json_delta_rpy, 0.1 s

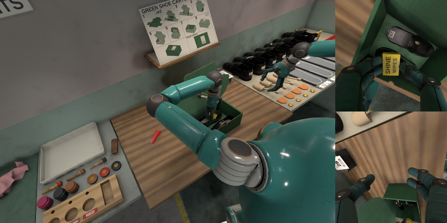R 537 -227 186, 26 28 -93, -95 -10 -29, 66, tips 0 -42 146, 12 42 146, -12 40 146. L 433 140 145, 0 0 -100, 76 -65 0, 30, tips 0 24 146, 12 -24 147, -12 -23 147. Base. Camera -165 397 824, 72 -2 -70, -17 -98 -14

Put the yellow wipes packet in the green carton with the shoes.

{"left": {"position": {"x": 0.5, "y": 0.8, "z": -16.0}, "rotation": {"roll": 0.0, "pitch": 0.0, "yaw": -2.7}, "grip": 0.12}}
